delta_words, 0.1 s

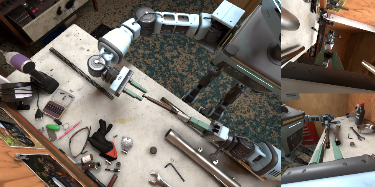R 35 616 227, 86 22 -46, -46 -5 -88, 28. L 230 627 124, -88 -5 47, 4 -100 -2, 25. Camera 779, 5 94 35, 100 -5 0

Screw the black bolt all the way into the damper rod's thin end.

R left 1 down 2 tipnear 6 tipright 8 L up 1 tipaway 0 close 25
